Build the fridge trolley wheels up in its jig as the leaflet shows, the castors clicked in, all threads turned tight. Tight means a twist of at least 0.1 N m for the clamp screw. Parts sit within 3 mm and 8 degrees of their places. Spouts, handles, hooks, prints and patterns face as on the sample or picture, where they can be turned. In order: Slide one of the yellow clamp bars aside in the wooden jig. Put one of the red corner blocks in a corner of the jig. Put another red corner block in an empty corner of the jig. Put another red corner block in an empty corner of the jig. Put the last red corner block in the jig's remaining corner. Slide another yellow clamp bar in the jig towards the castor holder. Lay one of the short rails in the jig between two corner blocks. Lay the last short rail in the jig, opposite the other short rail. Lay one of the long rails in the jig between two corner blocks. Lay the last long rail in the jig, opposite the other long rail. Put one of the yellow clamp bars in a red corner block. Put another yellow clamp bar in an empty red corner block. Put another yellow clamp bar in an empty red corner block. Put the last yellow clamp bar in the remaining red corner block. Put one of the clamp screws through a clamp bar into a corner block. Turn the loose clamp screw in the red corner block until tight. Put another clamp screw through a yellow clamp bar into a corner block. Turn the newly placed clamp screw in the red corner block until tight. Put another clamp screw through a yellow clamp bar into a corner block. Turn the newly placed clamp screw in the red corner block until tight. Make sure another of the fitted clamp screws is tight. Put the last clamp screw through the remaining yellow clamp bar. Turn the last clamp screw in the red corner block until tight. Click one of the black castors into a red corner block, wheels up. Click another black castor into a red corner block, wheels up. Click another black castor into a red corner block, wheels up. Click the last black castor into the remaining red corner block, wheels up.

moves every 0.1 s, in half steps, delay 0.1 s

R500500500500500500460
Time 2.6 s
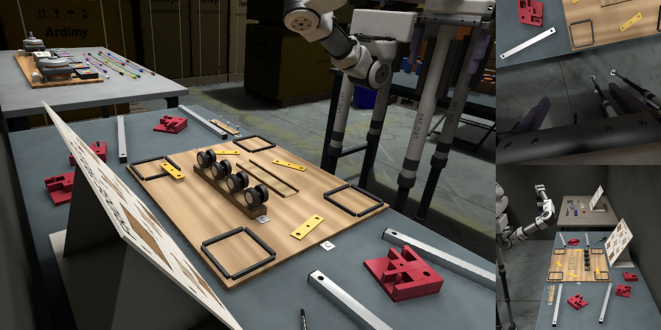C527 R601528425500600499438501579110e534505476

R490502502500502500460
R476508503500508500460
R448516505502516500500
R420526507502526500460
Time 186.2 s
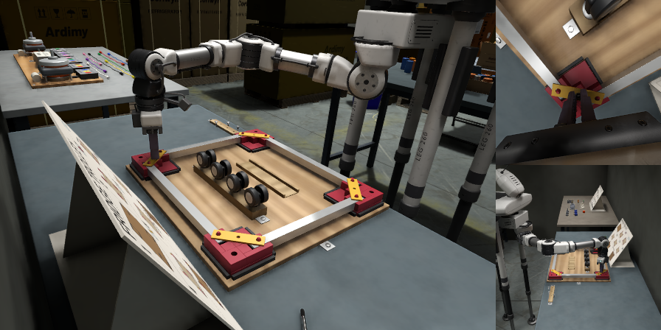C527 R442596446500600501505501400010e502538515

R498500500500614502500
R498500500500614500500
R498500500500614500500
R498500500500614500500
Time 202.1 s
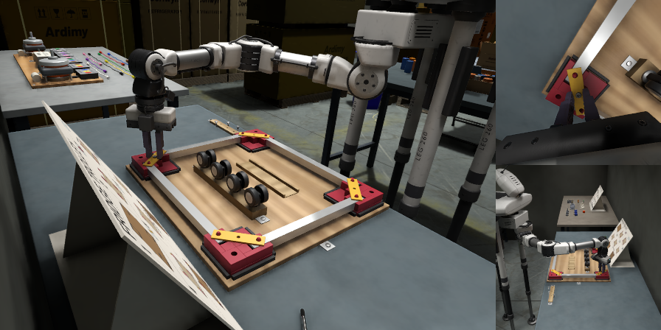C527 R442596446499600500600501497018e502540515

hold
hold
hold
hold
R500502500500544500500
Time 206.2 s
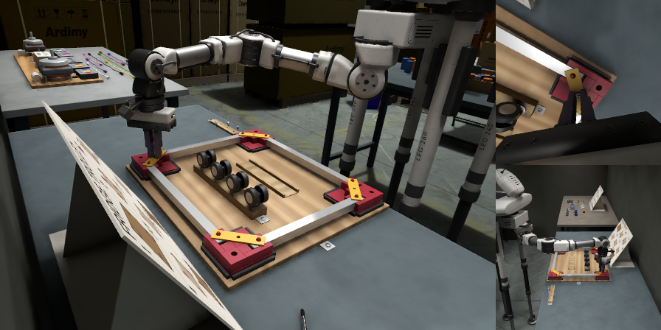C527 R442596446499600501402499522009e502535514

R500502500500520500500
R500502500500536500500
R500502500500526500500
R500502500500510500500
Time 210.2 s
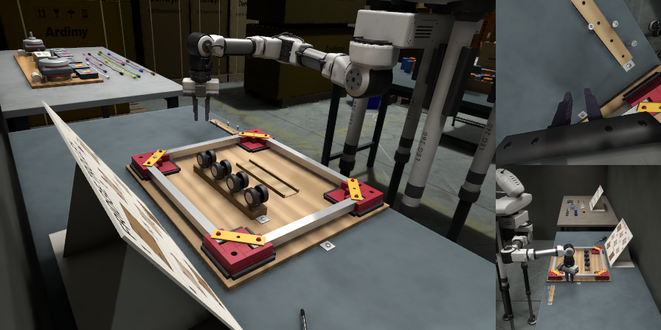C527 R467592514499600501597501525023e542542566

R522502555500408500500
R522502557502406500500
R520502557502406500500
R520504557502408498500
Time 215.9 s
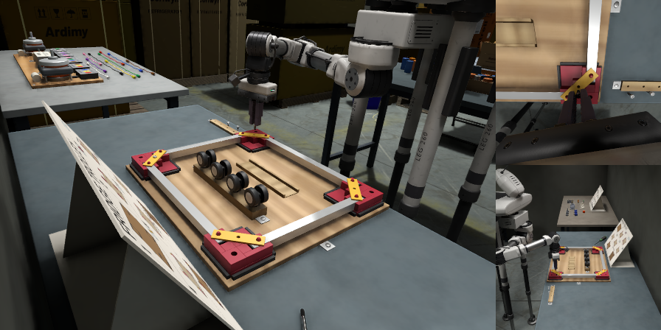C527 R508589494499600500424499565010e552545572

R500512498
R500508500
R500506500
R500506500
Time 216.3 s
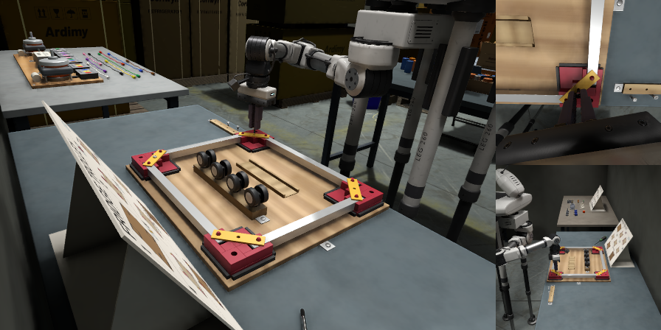C527 R508591493499600500424499565010e552546572

R500506500
R500506500
R500506500
hold
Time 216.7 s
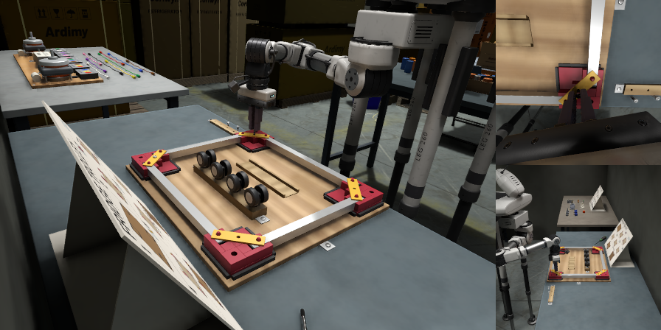C527 R508592493499600500424499565010e552547572

hold
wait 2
R500498502
R500500502
R500504500
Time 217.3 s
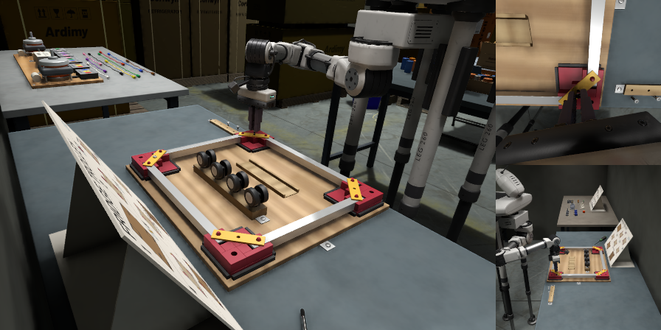C527 R508592494499600500424499565010e553547572

R500508500
R500508500
R502506500
hold
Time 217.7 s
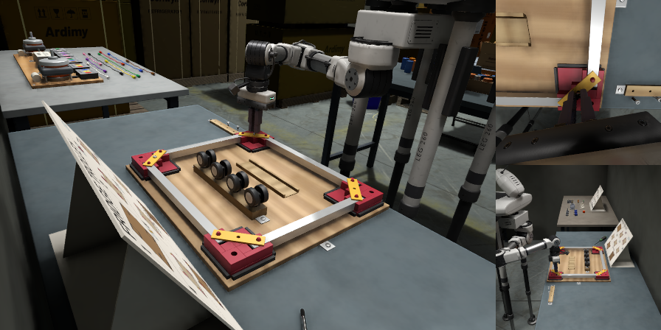C527 R508594494499600500424499565010e553548572

R500500500
hold
R500500500
R500506500
R500510500500508500500
R500508500500546500500
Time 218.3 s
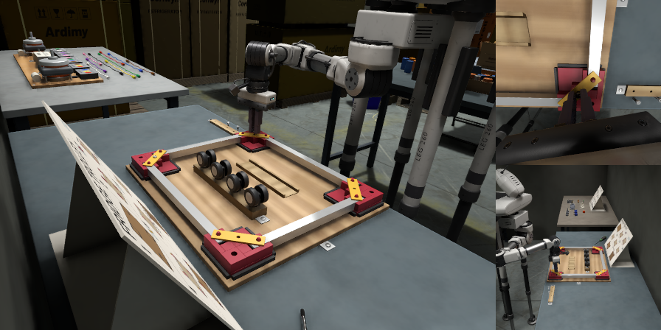C527 R508595494499600500424499565010e553548572

R500504500500588500500
R500502500500610500500
R500502500500612500500
R500502500500612500500
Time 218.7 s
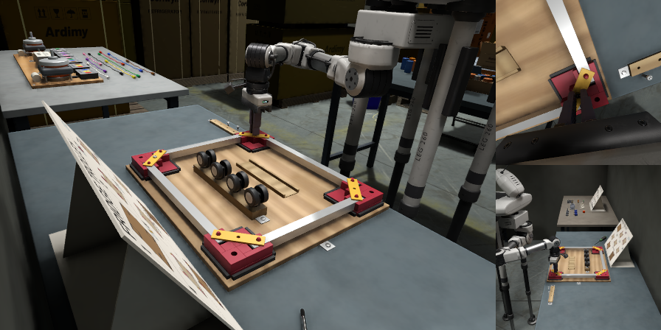C527 R508595494499600501478499597010e553545572

R500502500500614500500
R500502500500614500500
R502502498500614500500e502486502
R502502498500614500500
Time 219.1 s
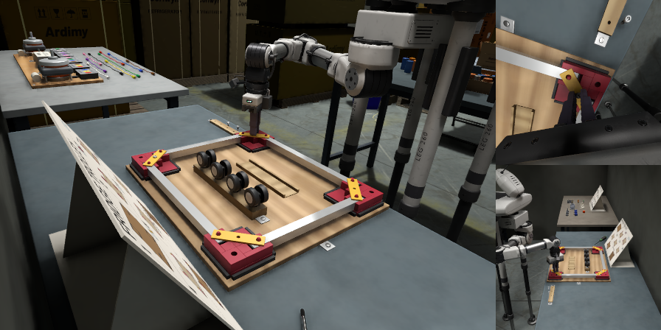C527 R508595494499600501557500582010e554540572

R500502498500612500500
R500502498498612500500
R500502498498614500500
R500502500500614500500e504484501
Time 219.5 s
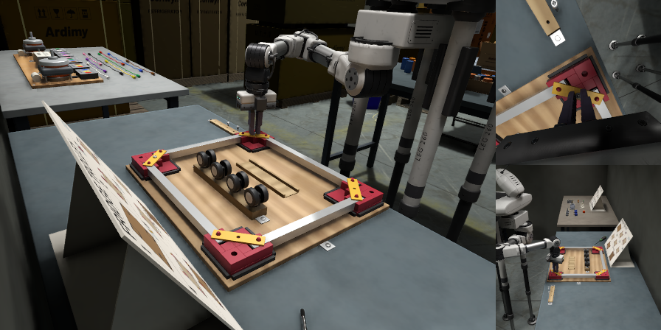C527 R508595494499600501599501513010e554536572

R500502500500612500500
R500502500500612500500
R500502500500614500500
R500502500500614500500
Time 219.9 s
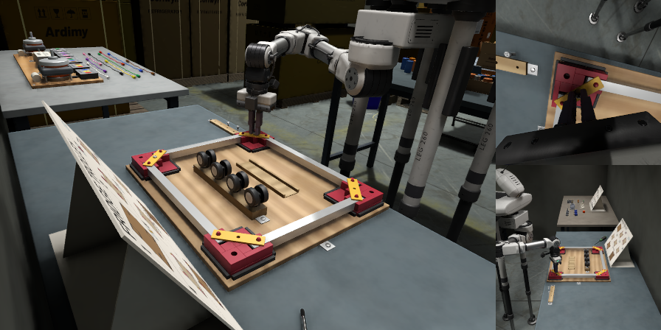C527 R509595494499600500577501436010e555531571

R500502500500614500500e503478495
R500502500500614500500
R498502500502614500500
R498502500502612500500
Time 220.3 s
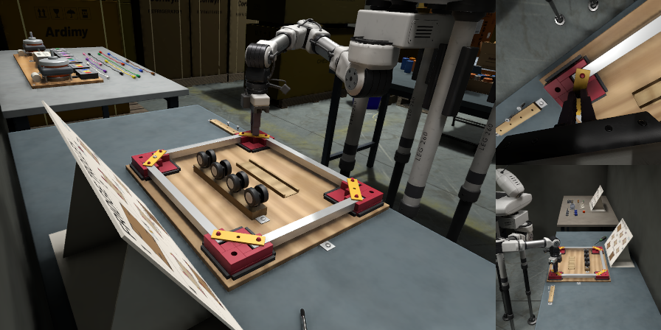C527 R509595493499600500504500400010e556526570

R498502500500612500500e503476493
R500502502500614500500
R500502502502614500500
R500502502502614500500e499492496
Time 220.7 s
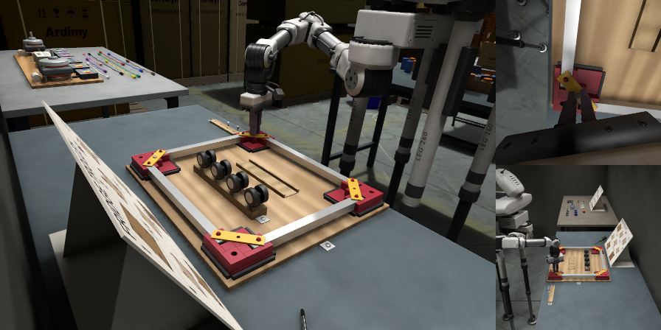C527 R509595493499600500429500430010e557519568

R500502500500608500510e497516503
R500502500500580500507
R500502502500548500500
R500502502502522500500
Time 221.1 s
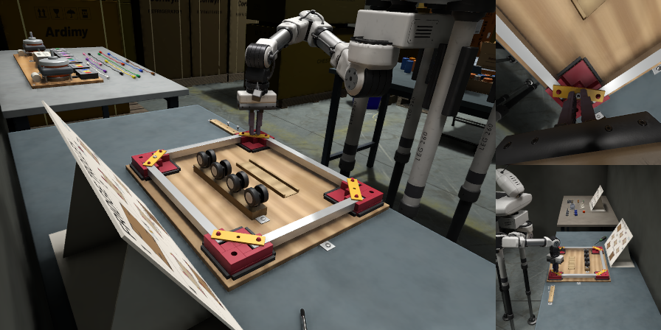C527 R509595494499600500401499489016e557520569

R500500500500508500500
hold
hold
hold
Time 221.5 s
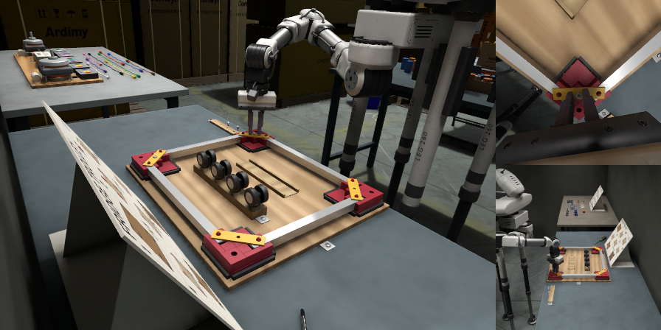C527 R509596494499600500400499496017e557520569

hold
R498500500500454500500
R498500500500406500500
R500500500500388500500e493536508
R500500500500388500500
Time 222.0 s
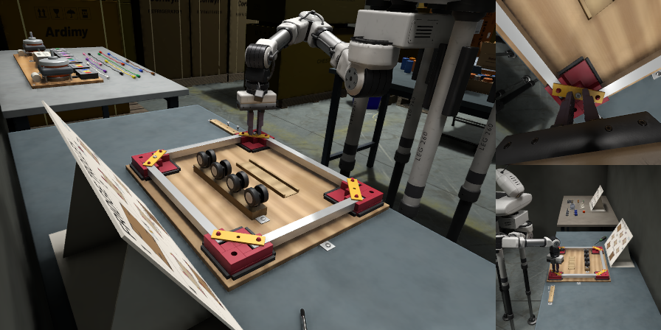C527 R508596494499600500411499454017e556524570

R500500500500386500500
R500500500500386500500
R500500500500386500500
R500500498500386500500
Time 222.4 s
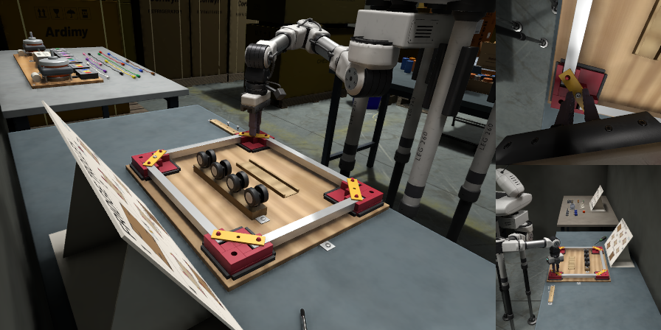C527 R508596494500600500474500403017e555530571

R500500500500388500500
R500500500500388500500
R500500500500386500500
R500500498500386500500
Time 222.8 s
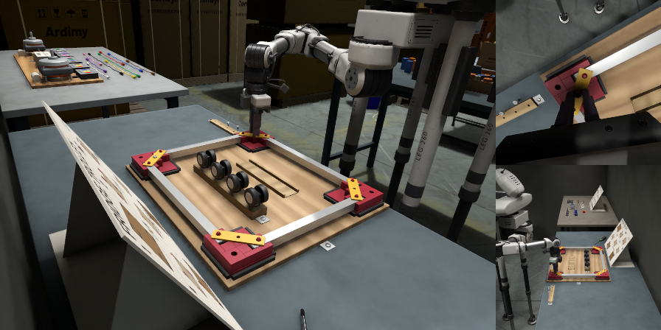C527 R508595494499600501554501416017e554535571

R500500500500386500500
R500500500500386500500e499526504
R500500500500388500500
R500500500500388500500
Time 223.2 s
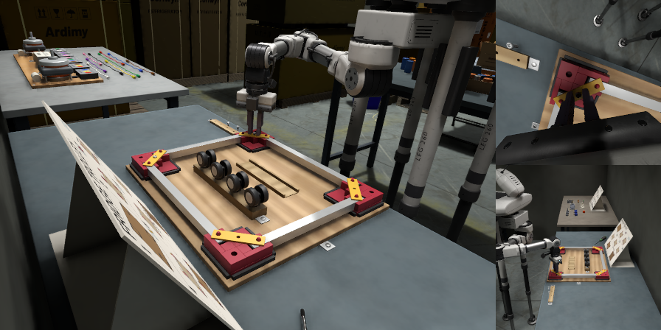C527 R508596494499600501599501483017e554540572

R500500500500386500500
R500500500500386500500
R500500500500388500500
R500500500500388500500
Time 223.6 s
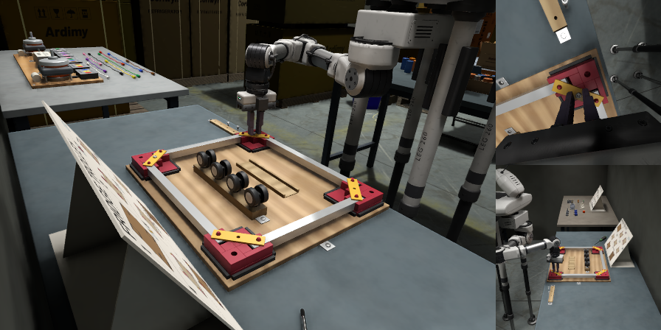C527 R508596494499600501579501561017e553544572

R500500500500386500500
R500500500500386500500
R500500500502386500500
R500500500502388500500
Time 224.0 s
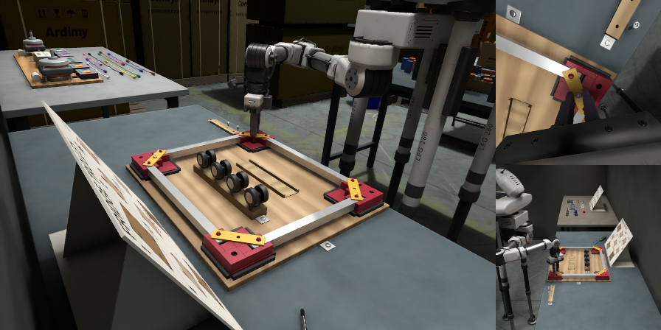C527 R508595494499600500508500600017e553547572

R500500500500388500500e498520498
R500500500500392500483
R500500500500418500500
R500500500500450500500
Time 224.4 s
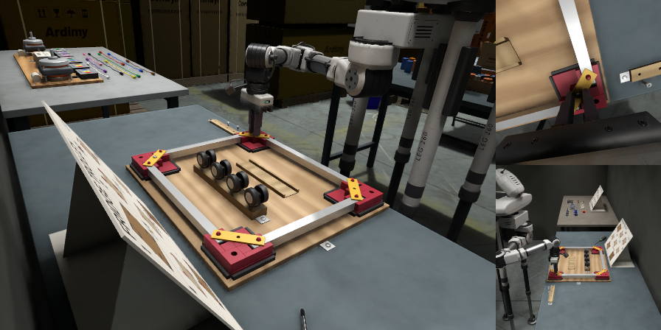C527 R508595494499600500435499576017e553550572

R500500500500478500500
hold
hold
hold
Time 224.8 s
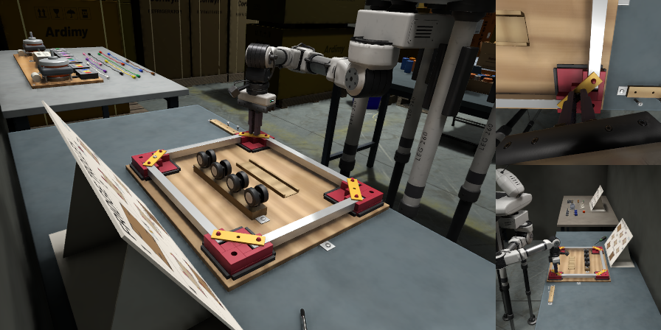C527 R508595494499600500424499565010e553550572

hold
R500500500500546500500
R500500500500592500500
R500500500500612500500
R500500500500612500500e500490500
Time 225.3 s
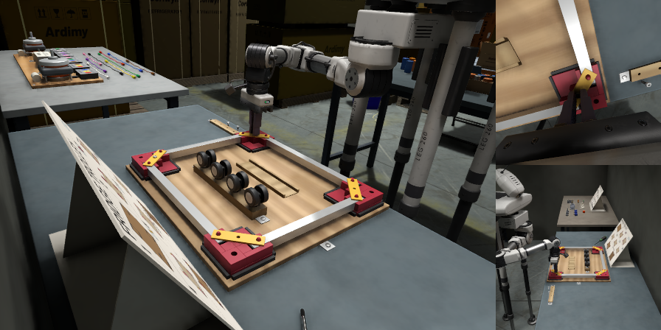C527 R508595494499600501467499595010e553548572

R500500500500614500500
R500500500500614500500
R500500500500614500500
R500500500500612500500
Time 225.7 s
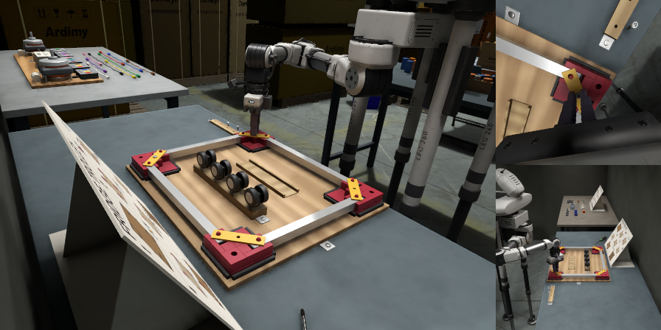C527 R508596494499600501548499588010e553545572

R500500500498612500500
R500500498498614500500
R500500500500614500500e502486500
R500500500500612500500
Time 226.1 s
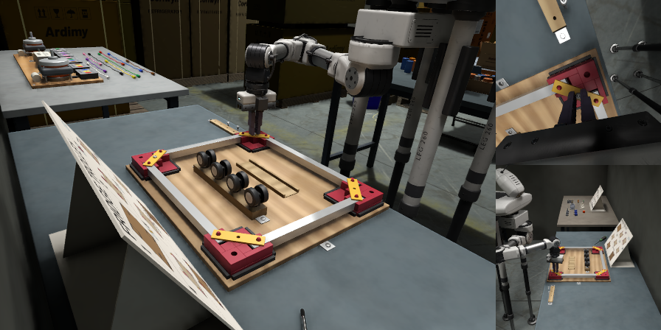C527 R508596494499600501597500523010e554541572

R500500500500614500500
R500500498500614500500
R500500498500614500500
R500500500500612500500e502486498
